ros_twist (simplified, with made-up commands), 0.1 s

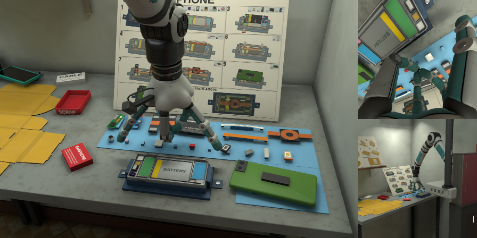R 592 -7 43, 0 0 -100, 97 25 0, 7, tips 0 -11 133, 104 -33 136, 7 10 133, -7 10 133, -104 -34 136. Base. Camera 81 -281 485, 74 37 -57, 42 -91 -4

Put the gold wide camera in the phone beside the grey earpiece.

twist: {linear: {x: -0.170, y: 0.062, z: 0.003}, angular: {x: 0.00, y: 0.00, z: -0.04}}
gripper: {position: 0.000}
thumb: {thumb_x: 0.000, thumb_y: 0.000, thumb_z: 0.000}
index: {index_x: 0.000, index_y: 0.000, index_z: 0.000}
middle: {middle_x: 0.000, middle_y: 0.000, middle_z: 0.000}
ring: {ring_x: 0.000, ring_y: 0.000, ring_z: 0.000}
little: {little_x: 0.000, little_y: 0.000, little_z: 0.000}
cmd_vel: {linear: {x: 0.000, y: 0.000}, angular: {z: 0.00}}
